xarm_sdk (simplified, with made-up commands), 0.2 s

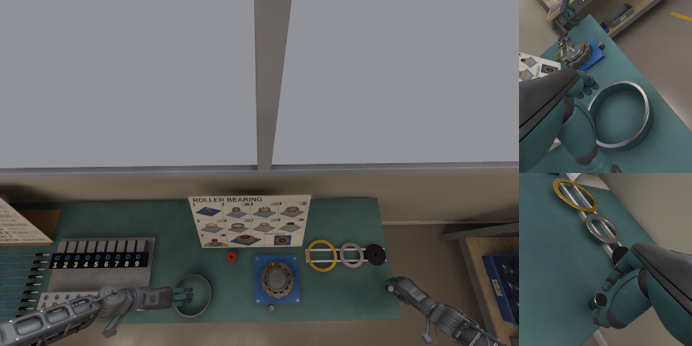R 123 -513 33, 0 1 -100, 86 51 1, 19, tips 15 23 125, 15 69 126, 7 43 74, -10 40 66. L 98 320 98, 0 0 -100, -2 100 0, 96, tips 15 30 113, 21 -123 113, 4 -123 114, -13 -124 111. Base. Head 0 69. Camera 216 0 1030, 36 0 -93, 0 -100 0
right.set_servo_cartesian([122.7, -513.3, 33.2, 179.6, -0.2, 120.6])
right.set_gripper_position(165)
right.move_thumb(15.3, 22.6, 124.6)
right.move_index(15.1, 69.1, 125.7)
right.move_middle(6.6, 43.3, 73.7)
right.move_ring(-10.0, 40.2, 66.1)
left.set_servo_cartesian([97.8, 320.5, 97.9, 179.8, 0.0, -179.0])
left.set_gripper_position(850)
left.move_thumb(14.9, 29.6, 112.7)
left.move_index(20.8, -123.0, 112.6)
left.move_middle(3.5, -123.3, 113.8)
left.move_ring(-12.7, -123.9, 110.8)
base.move(0.0, 0.0, 0.0)
head.move(0.1, 68.8)

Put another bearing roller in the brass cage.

right.set_servo_cartesian([122.6, -512.3, 24.2, 179.7, -0.2, 120.7])
right.set_gripper_position(111)
right.move_thumb(15.3, 27.6, 124.6)
right.move_index(15.1, 63.1, 125.7)
right.move_middle(6.6, 43.3, 73.1)
right.move_ring(-10.0, 40.2, 66.2)
left.set_servo_cartesian([97.9, 320.7, 98.1, 179.8, 0.0, -179.0])
left.move_thumb(14.9, 29.7, 112.6)
left.move_index(20.7, -123.2, 112.4)
